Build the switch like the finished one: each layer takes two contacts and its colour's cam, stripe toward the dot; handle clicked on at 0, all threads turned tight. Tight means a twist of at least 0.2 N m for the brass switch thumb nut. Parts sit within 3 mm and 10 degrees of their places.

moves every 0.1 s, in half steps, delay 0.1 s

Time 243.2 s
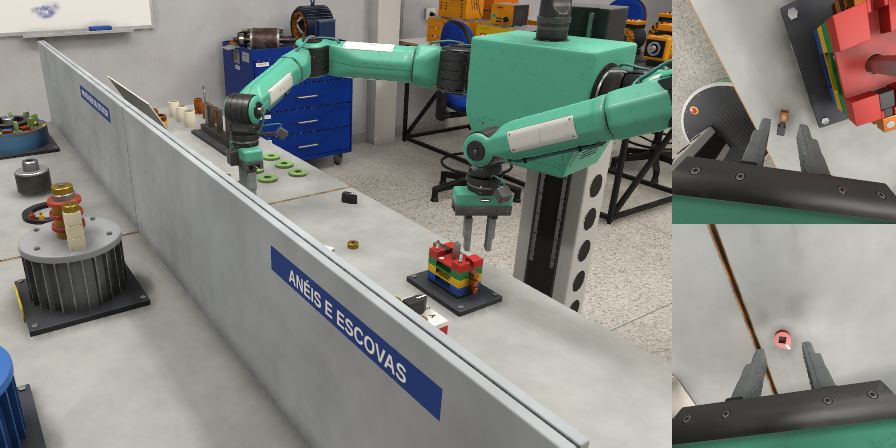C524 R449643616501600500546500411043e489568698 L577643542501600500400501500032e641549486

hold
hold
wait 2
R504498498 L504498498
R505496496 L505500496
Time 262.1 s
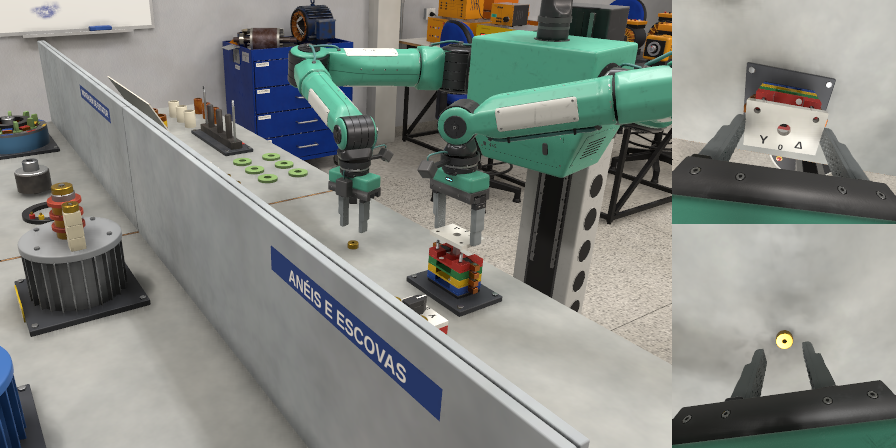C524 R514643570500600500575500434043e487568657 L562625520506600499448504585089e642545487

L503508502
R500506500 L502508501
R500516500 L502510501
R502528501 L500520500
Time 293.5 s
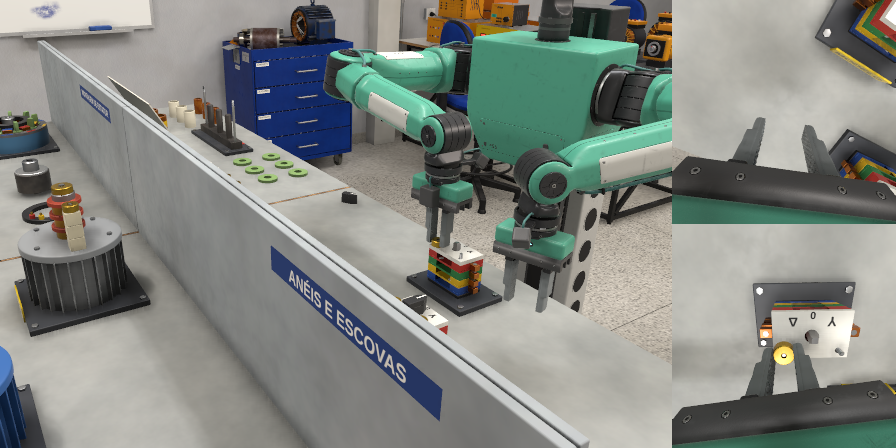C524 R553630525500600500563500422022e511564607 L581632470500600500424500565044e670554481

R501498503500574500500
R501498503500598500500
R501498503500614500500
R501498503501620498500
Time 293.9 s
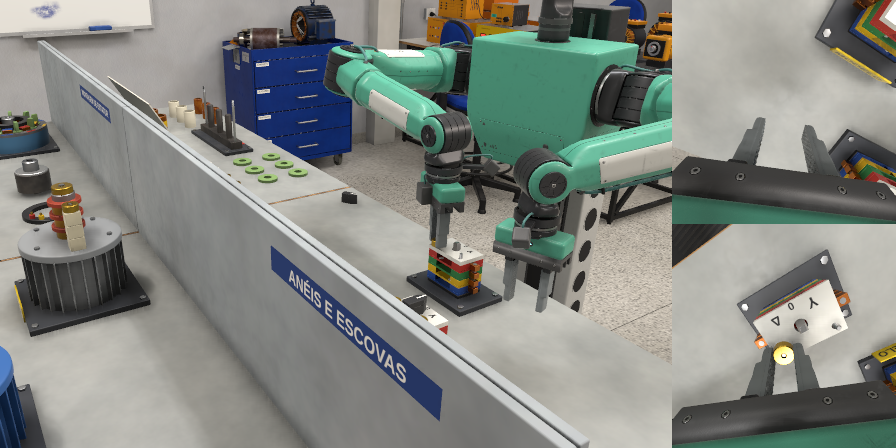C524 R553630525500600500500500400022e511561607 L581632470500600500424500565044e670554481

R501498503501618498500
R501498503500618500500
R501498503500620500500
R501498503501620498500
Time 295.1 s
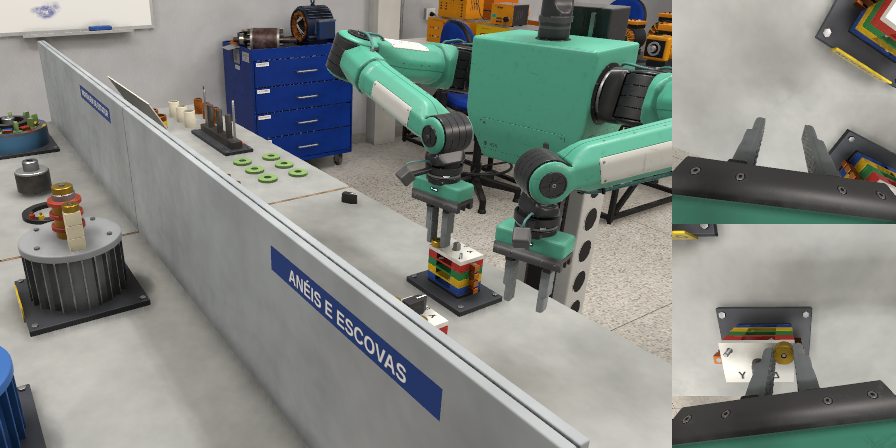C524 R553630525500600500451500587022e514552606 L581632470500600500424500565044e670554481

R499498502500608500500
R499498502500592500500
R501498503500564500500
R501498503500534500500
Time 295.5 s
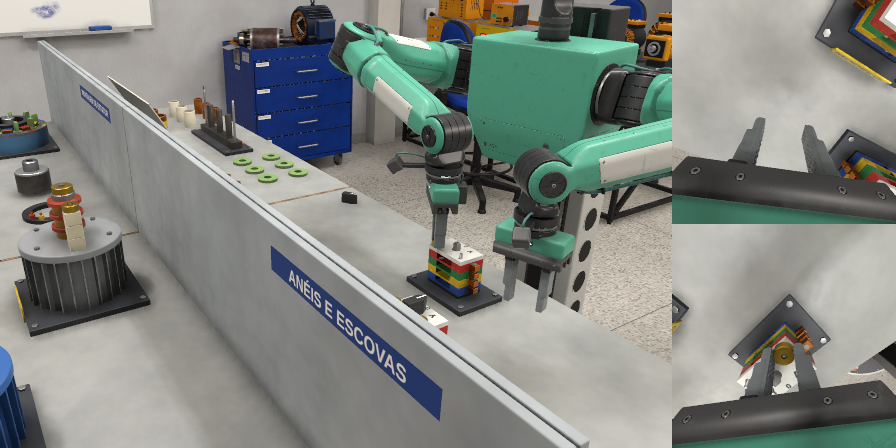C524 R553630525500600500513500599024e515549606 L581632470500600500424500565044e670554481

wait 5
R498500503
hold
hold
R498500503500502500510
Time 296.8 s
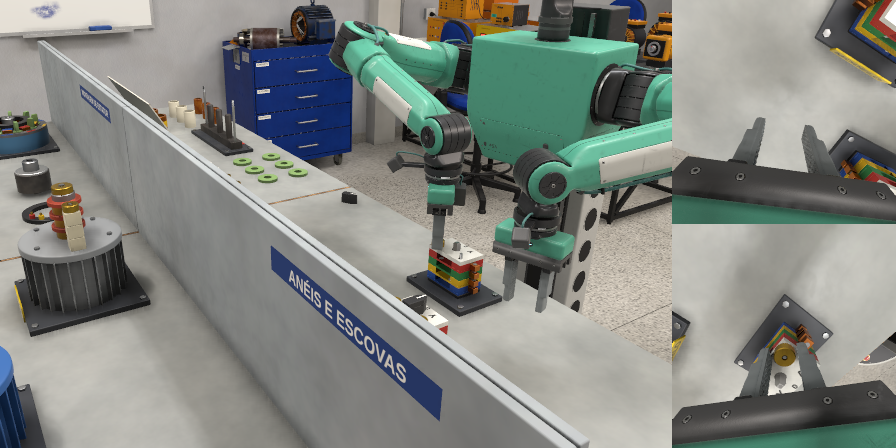C524 R553631525500600501518499598030e515549606 L581632470500600500424500565044e670554481

R501468506 L493482507
R493460522 L477476516
R482464553 L458478528
R471476586498504499500 L437486538
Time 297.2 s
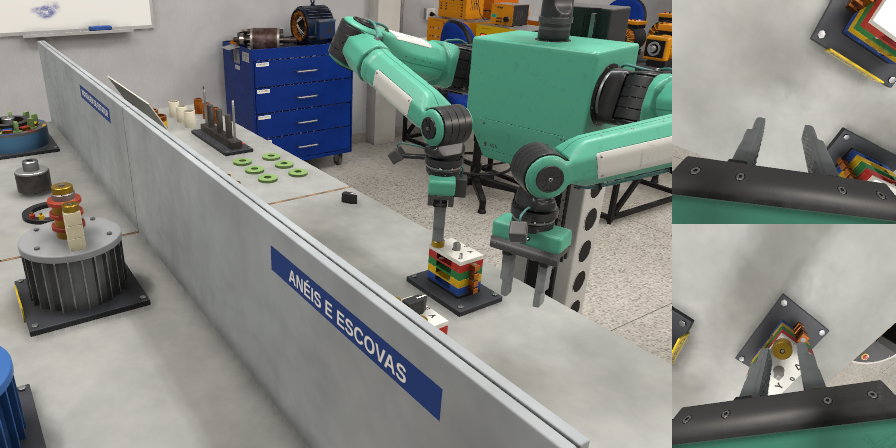C524 R552625528500600500518500598030e512544611 L577629472500600500424500565044e666552482

R463494609498506499500 L423496545
R457504622500508500500 L416504548e414496511
R457510625502510501500 L415508550
R458512623503510499503e455490602 L415510550
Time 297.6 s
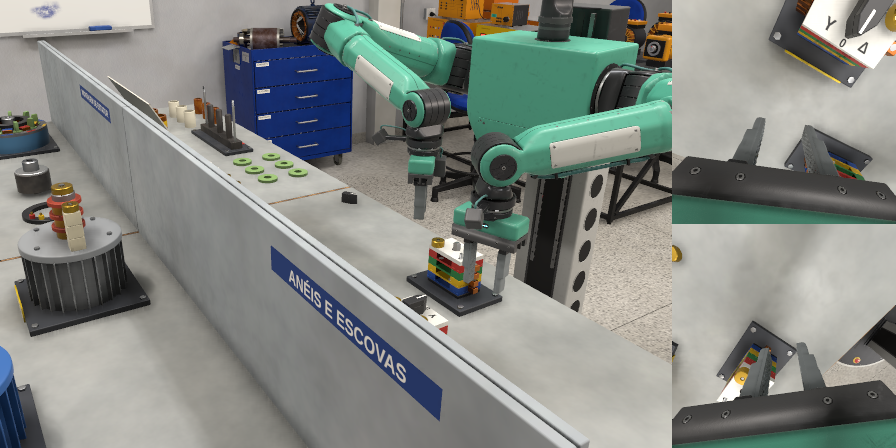C524 R544624551500600499523501597030e500540632 L561628481501600500424501565044e649551484

R458514623501510498500e461492608 L416512548
R457514625500510500500e464500615 L415510550
R457514625502510501500 L415510550
R457514625502510501504 L415512550
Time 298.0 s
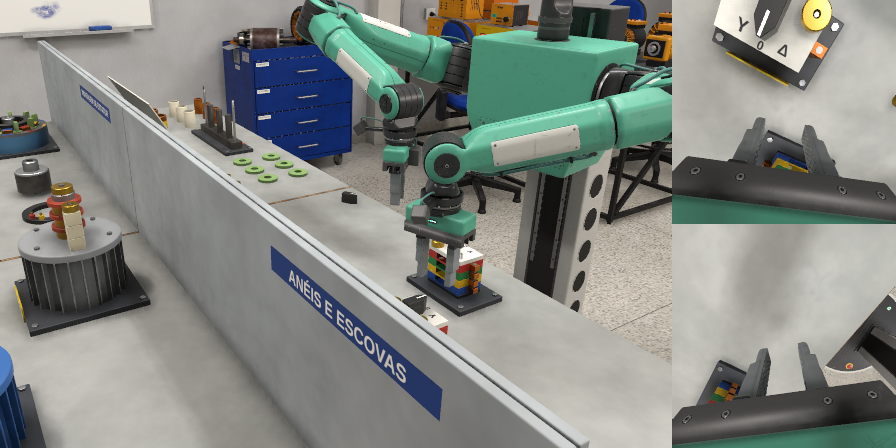C524 R535627577500600499530501595033e493539657 L543631491501600500424501565044e630553489

R458514623502510501500 L416512548
R458514623500510500500e494522634 L416512548
R459514621500510500500e504524641 L416510548
R459514621503508499500e511542645 L419512548
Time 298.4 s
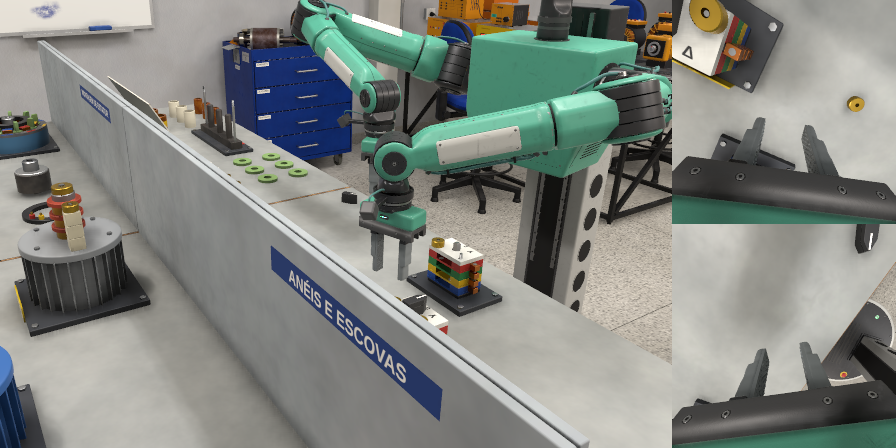C524 R526630603500600499537501593037e491544687 L524634501501600500424501565044e612558499

R459514621503508499500e520570656 L420516546
R460520617502510501500e534576650 L427522543
R464526608502508501500e545578636 L438524536
R472528584502506501500 L459524523
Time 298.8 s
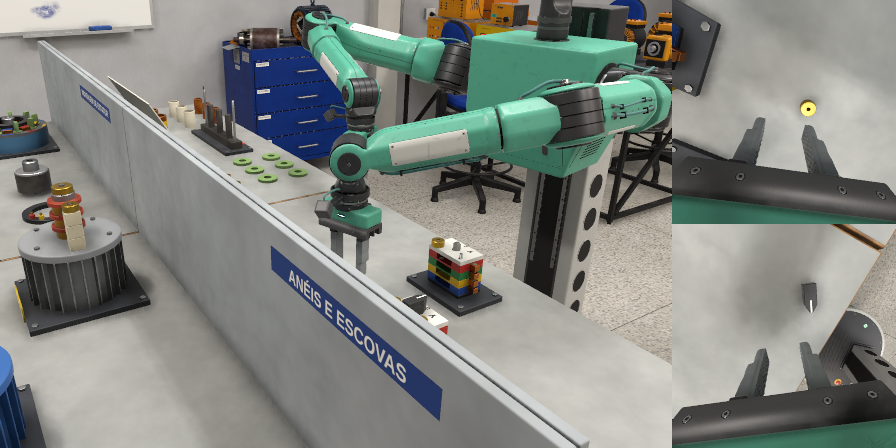C524 R517634628501600499543500590037e498559720 L507639511501600500424501565044e597564511

R482530553 L478524512501500503500
R494522524 L493516503
R498510506 L501508498
hold
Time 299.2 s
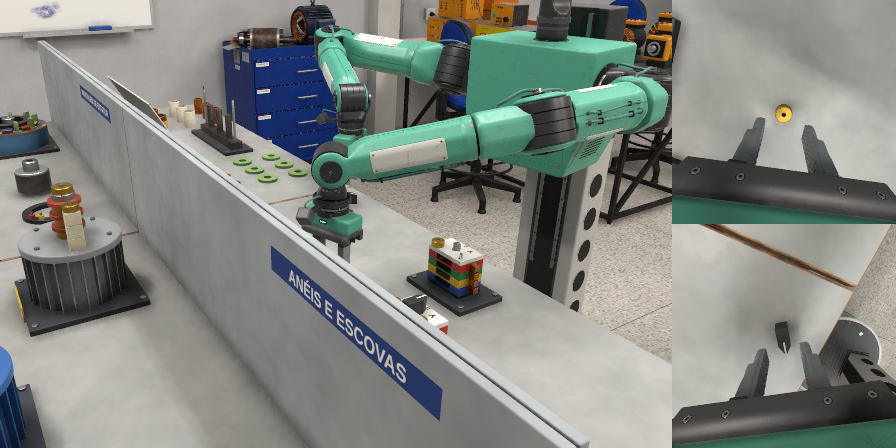C524 R514640639500600500545500590037e503565729 L502643513500600500424500565044e594567514

hold
hold
hold
hold
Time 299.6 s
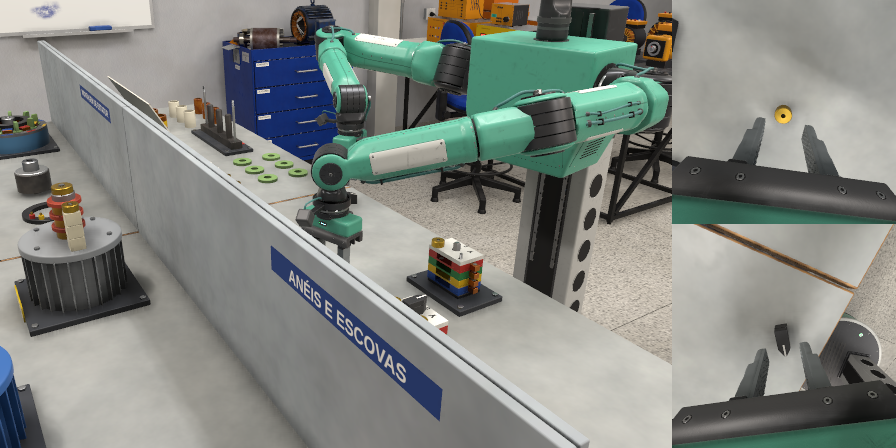C524 R513640639500600500545500589037e503565729 L502643513500600500424500565044e593567514

R505498496 L507498497
hold
hold
L503498499
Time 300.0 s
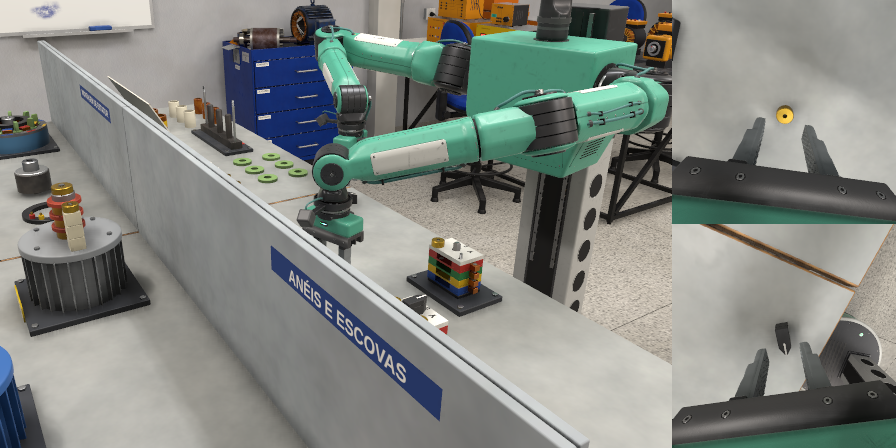C524 R514640638500600500545500589037e502565728 L502643513500600500424500565044e594567514

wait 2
L503508499
L502522501
R503498499 L502536501
L502540501
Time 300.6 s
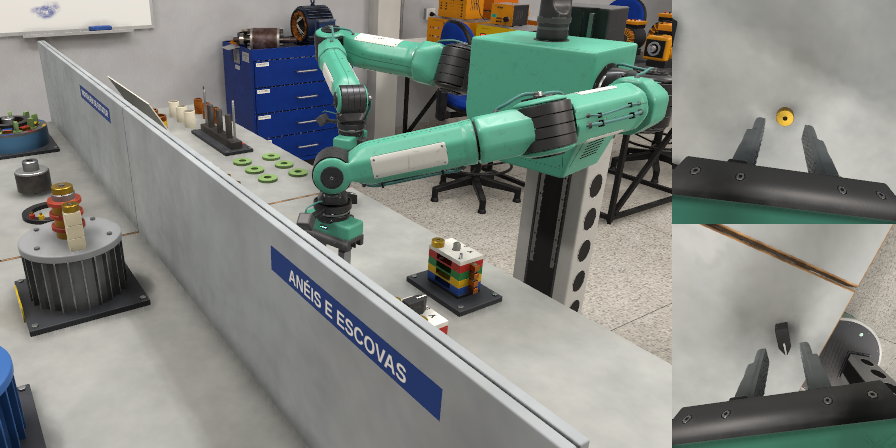C524 R514640638500600500545500589037e502565728 L502647513500600500424500565044e593570514

L503534499
L503524499500500500460
L503512499500500500460
L504504500500502500460
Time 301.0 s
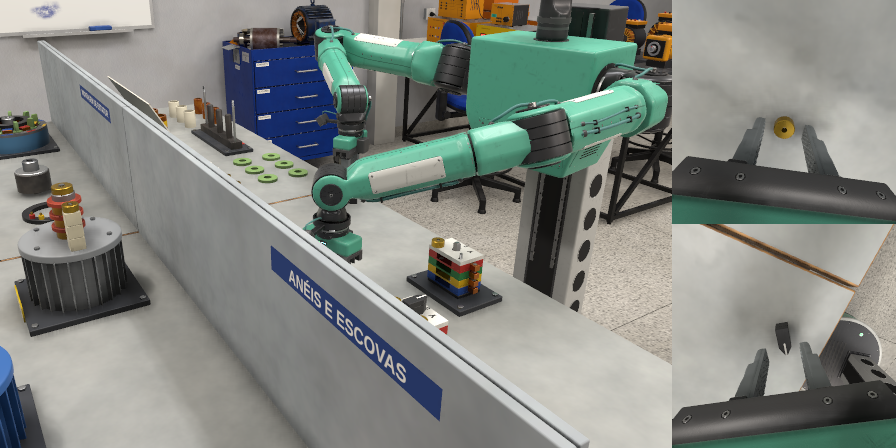C524 R514640638500600500545500589037e502565728 L502654513500600500424500565034e592574515

L504498500499500502490
L503498499499500502490
L507486500500500500490
L512468500500498500500
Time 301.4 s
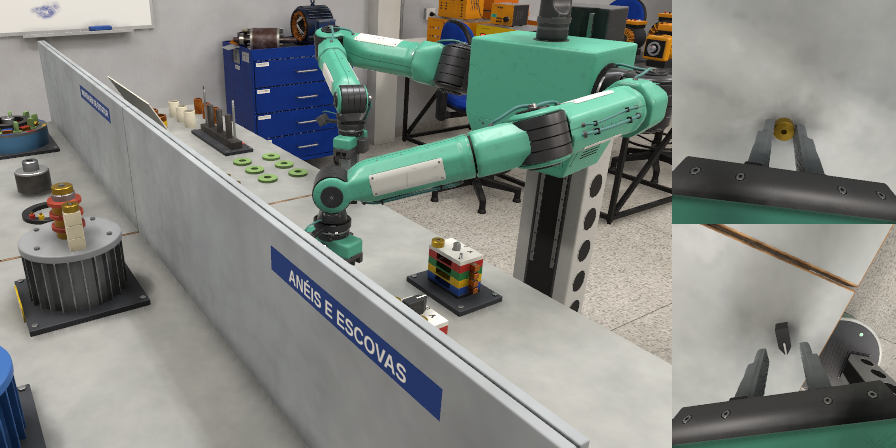C524 R514640638500600500545500589037e502565728 L502654513500600500425500566023e593573515

L534448498500482500500
R504496500 L566434497500462500500
L593432496502438501500e577424436
L609436497502422501500
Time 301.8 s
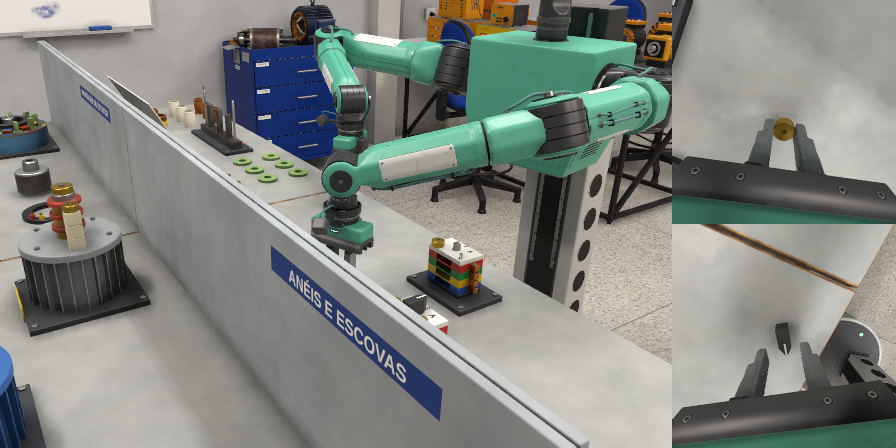C524 R514640638500600500545500589037e502564728 L511643512500600499413500550023e604560504

L616442497503414499500
L619444496501410498500
L618446495501410498500
L618446495503410499500
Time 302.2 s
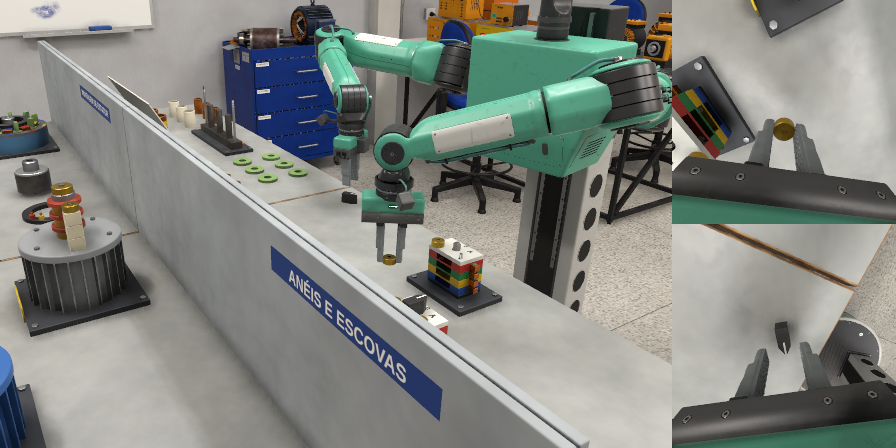C524 R514640638500600500545500589037e502564728 L535631512499600499401499489023e626545493

L615454496503412499500e595448478
L608464496501412498500
L582484498501430498500
L553504499501454498500
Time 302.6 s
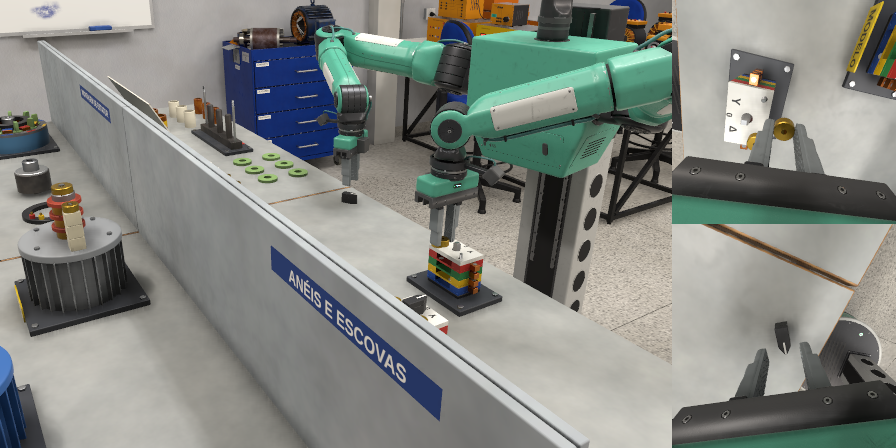C524 R514640638500600500545500589037e502565728 L558622511500600500426499432023e645536489

L527510499501476498500
L510504499500490500500
hold
hold
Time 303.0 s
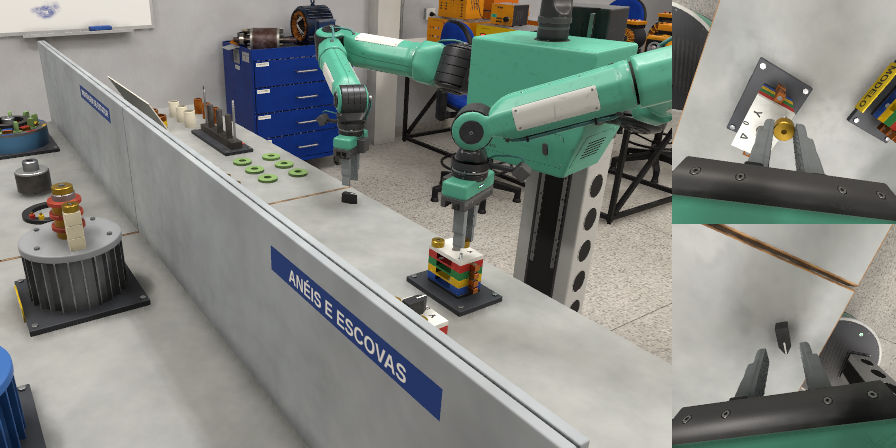C524 R514640638500600500545500589037e502564728 L563624511500600500438500421023e647536489

L503508499
L503518499
L501522498
L500520500
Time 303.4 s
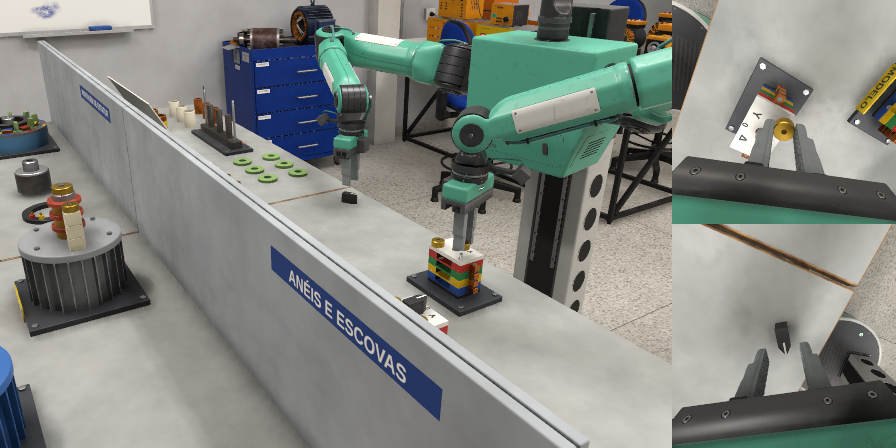C524 R514640638500600500545500589037e502564728 L563626511500600500438500421023e647537489

L502516501
L503510502500506500500
L503504499500530500500
L503500499500558500500
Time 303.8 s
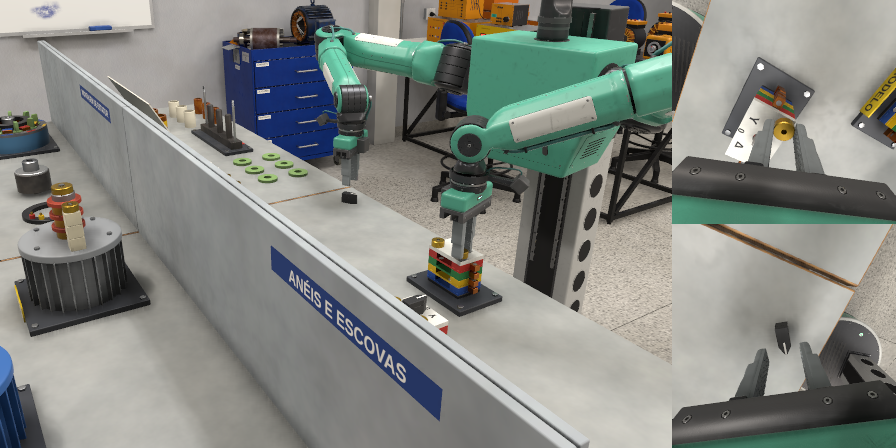C524 R514640638500600500545500589037e502564728 L563630511500600500435500424023e646539488

L503500499500586500500e500512496
L503500499498606499500
L503500499498614499500
L503500499500616500500
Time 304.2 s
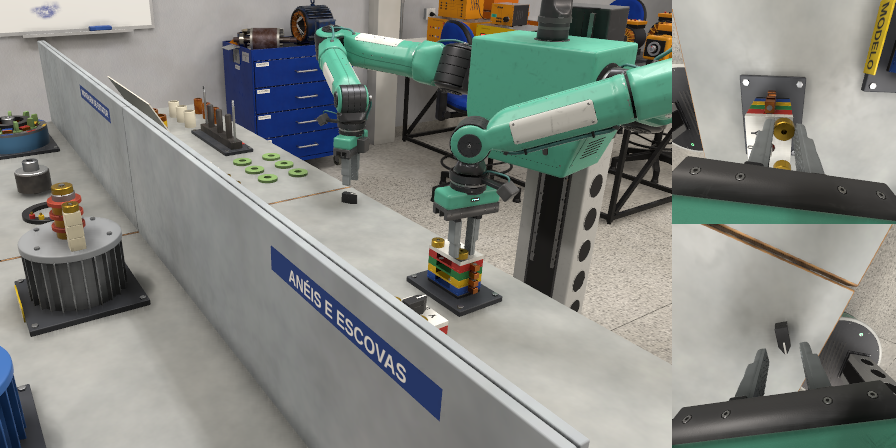C524 R514640638500600500545500589037e502564728 L563630511500600500402500481023e647542487

L503500499500618500500e502518494
L504500500498616499500
L504500500498616499500
L504500500498618499500
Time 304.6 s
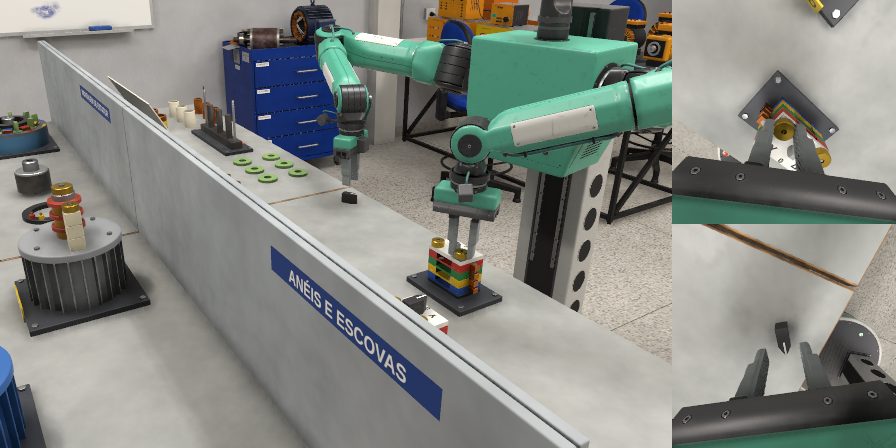C524 R514640638500600500545500589037e502564728 L563630511500600500421500561023e648546485

L504500500498618499500e497514498
L504500500498616499500
L504500500498618499500
L504500500498616499500e494512498
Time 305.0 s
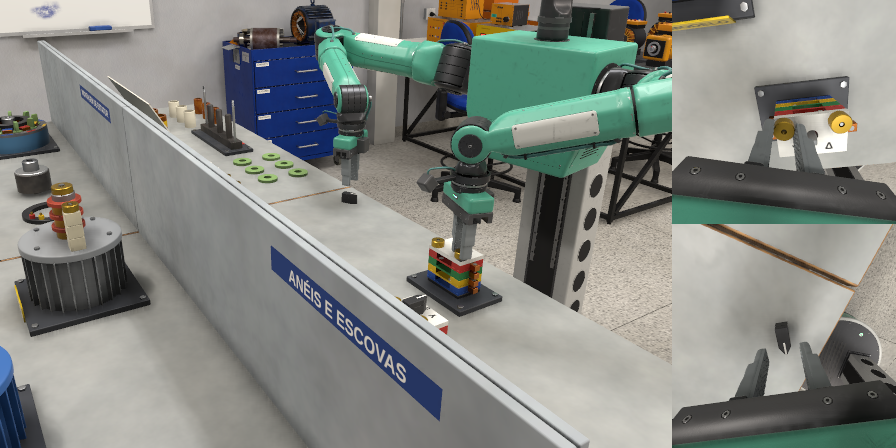C524 R514640638500600500545500589037e502564728 L563630511499600501496499600023e649549484

R503498499 L504500500497616498500
L504500500497618498500
L504500500498616499500e496510500
L504500500500618500500
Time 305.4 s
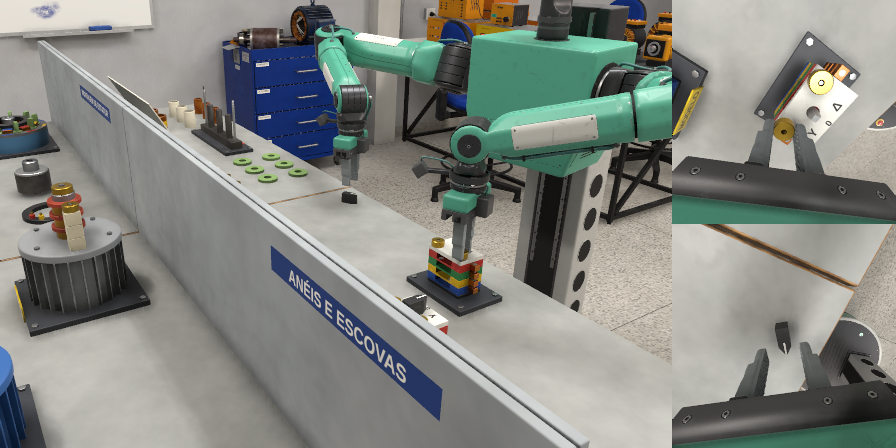C524 R514640638500600500545500589037e502564728 L563630511500600500573500568023e649551484

L504500500498618499500
L504500500498618499500
L504500500500616500500e496508500
L504500500500616500500
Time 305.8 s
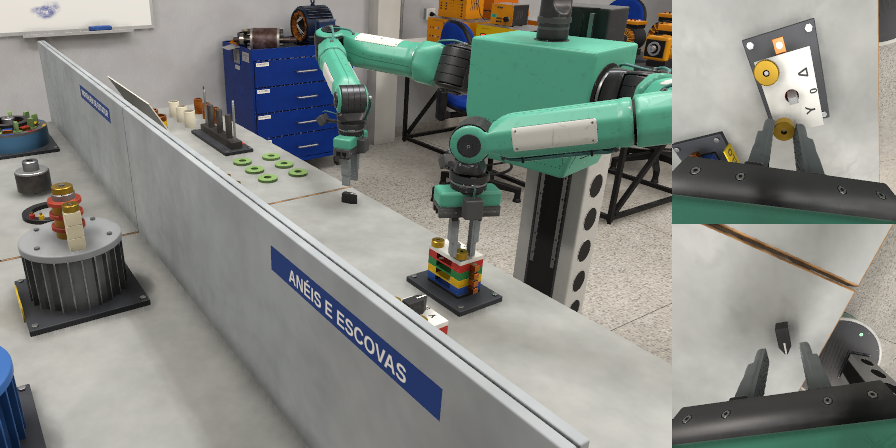C524 R514640638500600500545500589037e502564728 L563630511500600500599500489023e649554483

L504500500498616499500
L504500500498618499500
L504500500498618499500e496508500
L504500500498616499500
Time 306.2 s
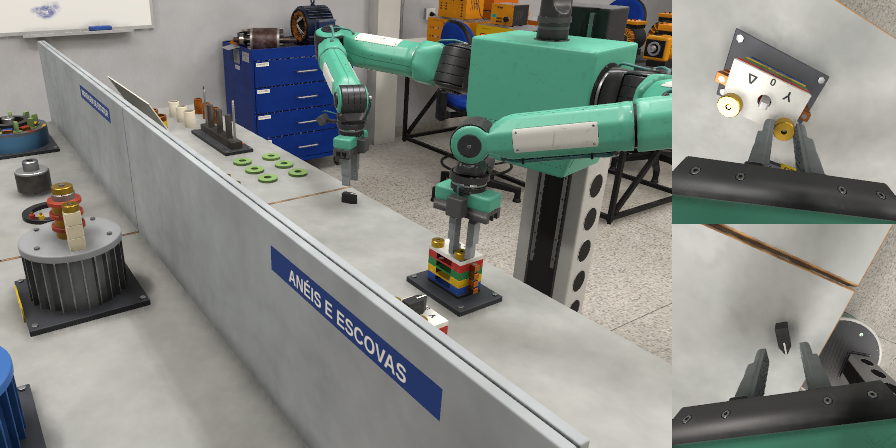C524 R514640638500600500545500589037e502564728 L563630511499600500557501418023e650556483

L503500499498598499500
L503500499498574499500
L503500499498542499500
L504500500498516499500
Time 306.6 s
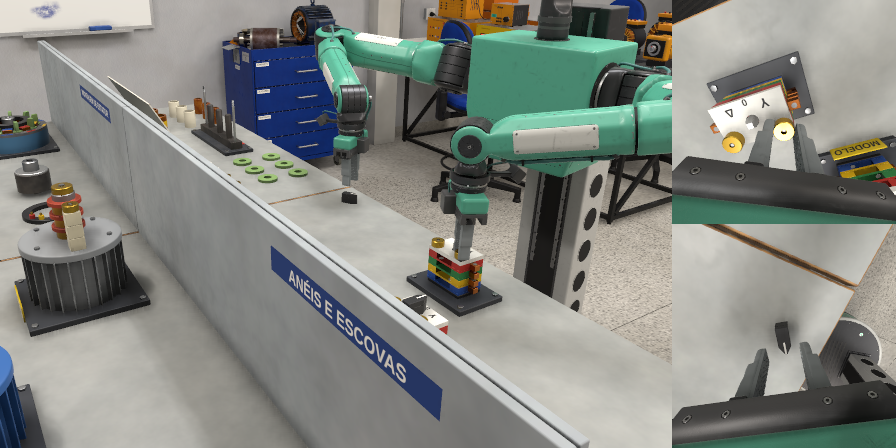C524 R514640638500600500545500589037e502564728 L563630511500600501495501400023e650558482

hold
hold
L504500500498500499510
L503500499498500499507
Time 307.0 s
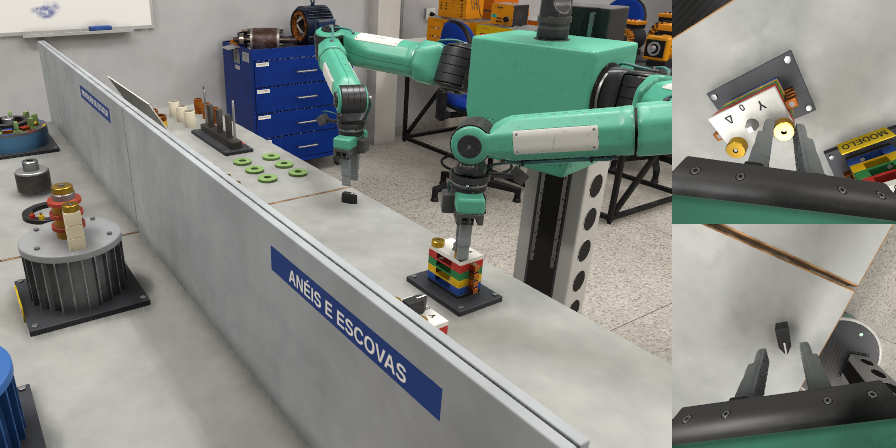C524 R514640638500600500545500589037e502564728 L563630511500600501492501400027e650558482

L502498501498494499500
L502498501500464500500e493492503
L502498501500430500500
L503498499499402502500
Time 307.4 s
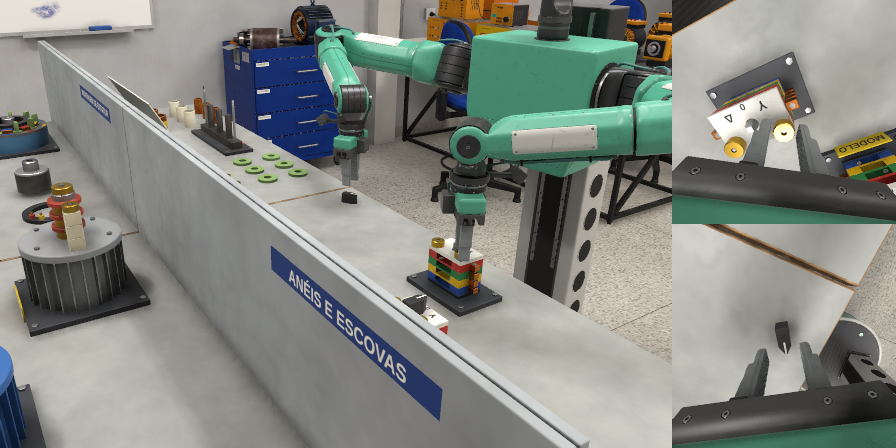C524 R514640638500600500545500590037e502564728 L563630511500600500510500400030e649556483

L503498499499386502500e496492502
L503498499502380501500
L500498500502380501500e496490502
L502500501502380501500
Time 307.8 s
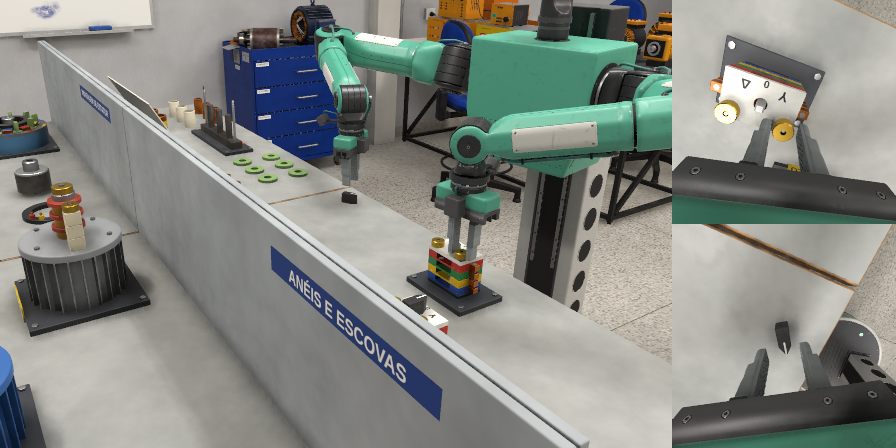C524 R514640638500600500545500589037e502564728 L563630511500600500580500440030e649555483

L502498501500380500500
L503498499500378500500e496492502
L503498499499378502500
L502498501499380502500e498486503
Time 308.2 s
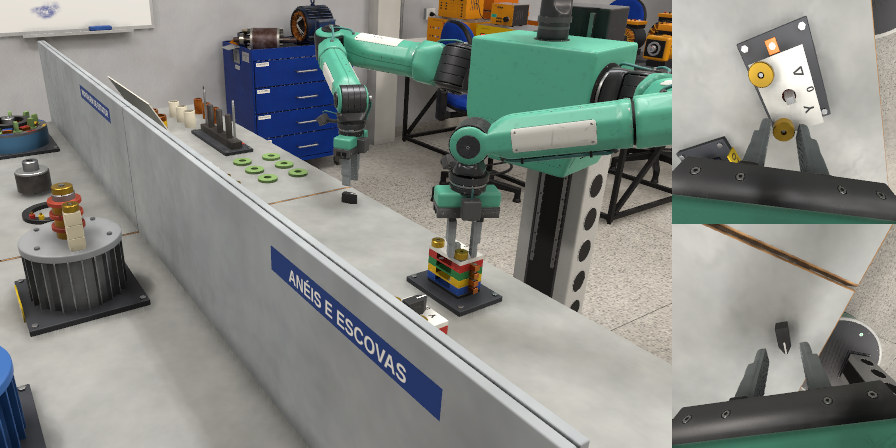C524 R514640638500600500545500589037e502564728 L563630511501600500597499525030e649553484

L502498501501380503500
L502498501502380501500
L504498500502378501500e495488504
L503498499500378500500
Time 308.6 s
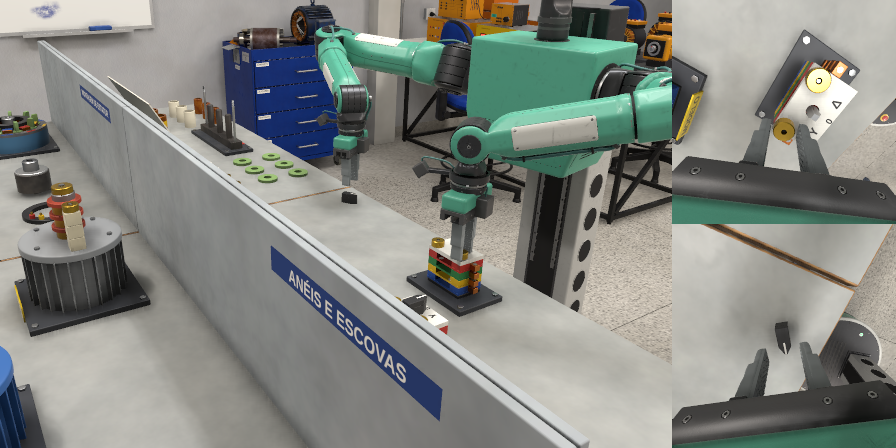C524 R514640638500600500545500589037e502565728 L563630511500600500542500591030e649550484

L502498501499380502500
L502500501499380502500e495486504
L503498499502378501500
L503498499502378501500
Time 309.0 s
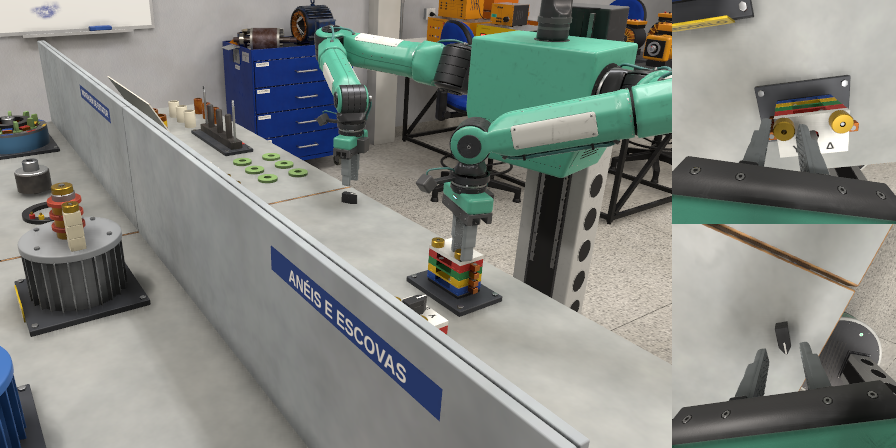C524 R514640638500600500545500589037e502564728 L563630511500600500455500590030e648547485

L502498501500378500500e491484506
L502498501500380500500
L502498501499382502500
L503500499499394502500e494486506
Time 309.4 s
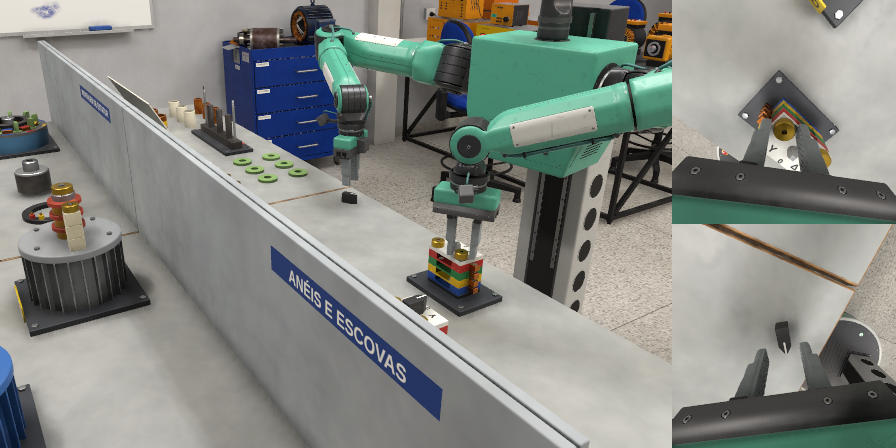C524 R514640638500600500545500589037e502564728 L563630511500600500402500521030e647544486

L503498499502412501469
L502498501502448501500
L504498500500482500500
hold
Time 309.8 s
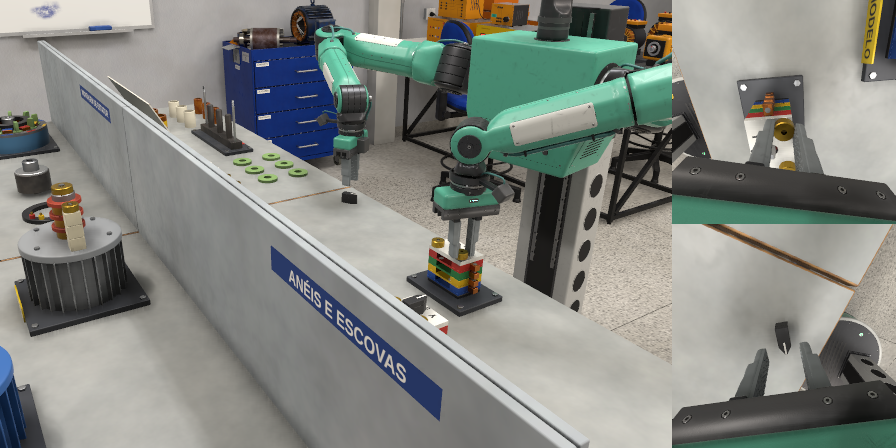C524 R514640638500600500545500589037e502564728 L563630511500600500405500469022e647542487

L503498499500506500500
L503498499500528500500
L503498499500556500500e496506500
L503498499500586500500
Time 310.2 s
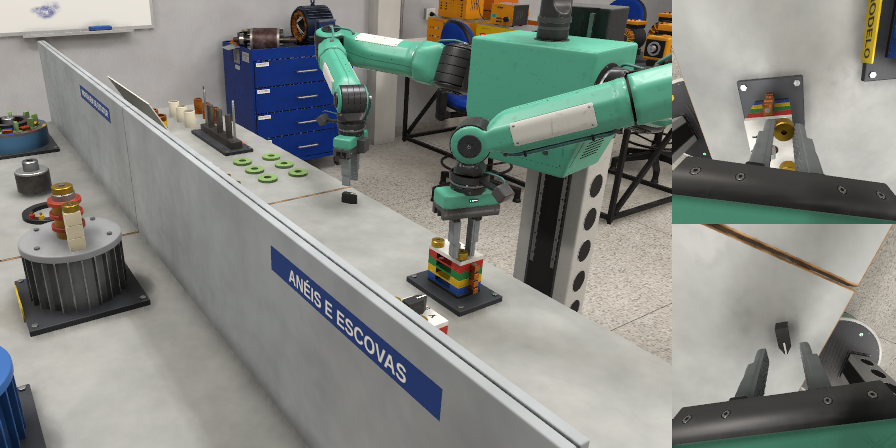C524 R514640638500600500545500589037e502564728 L563630511500600500402500482022e647543487

L504500500498606499500
L504500500498612499500
L504500500498614499500e500514496
L504500500500614500500
